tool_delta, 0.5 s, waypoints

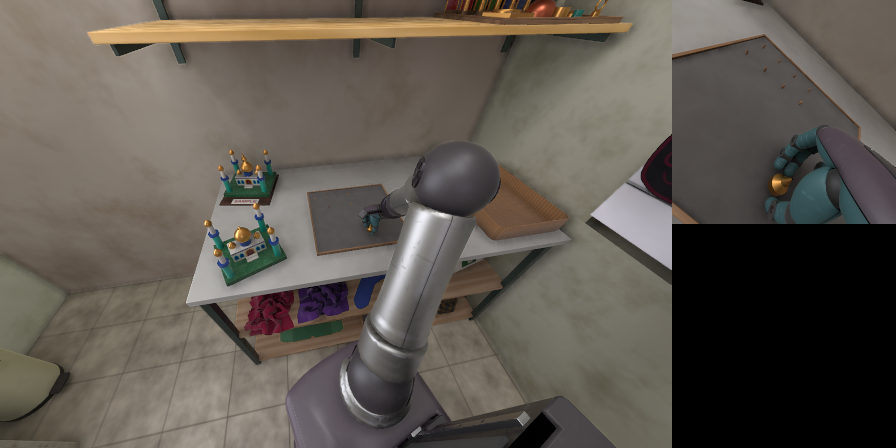R 132 619 600, 0 100 -1, -32 1 95, 31, tips 15 23 125, 24 70 125, 6 70 126, -10 41 66, -21 39 60. Base. Camera 1466, 0 71 71, 100 0 0

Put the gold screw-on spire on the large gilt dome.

R500500500500500500487t500507500i500494500m500491500r500500499l500500500 B500500500
